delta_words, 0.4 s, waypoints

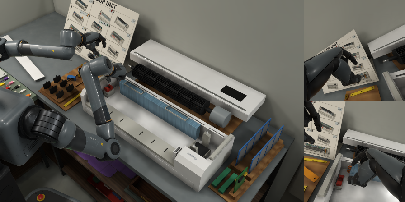R -179 999 1199, -23 93 29, 79 1 61, 21, tips 17 20 123, 26 72 125, 6 44 75, -13 40 66. L -258 934 1343, 25 94 24, -42 32 -85, 21, tips 17 -21 123, 26 -72 125, 6 -44 75, -13 -40 67. Base. Camera 1165, 0 69 72, 100 0 0

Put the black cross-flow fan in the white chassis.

R right 155 up 8 near 62 tipnear 7 cw 3 tipright 14 close 1t499501500i500500500m500500500r500500501 L right 155 down 51 near 13 tipaway 6 cw 1 tipright 6t500500500i500500500m500500500r500501500 B500500500
